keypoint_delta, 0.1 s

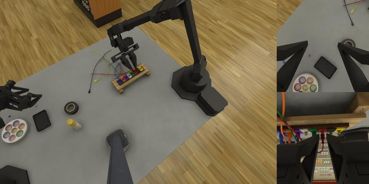R -22 586 424, 49 57 -66, 80 1 61, 15. L -438 519 249, 19 83 53, 93 2 -37, 66. Camera 647, 0 90 44, 100 0 0

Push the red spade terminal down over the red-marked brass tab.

R506483492483520507498520518 L500500500500500500500500500
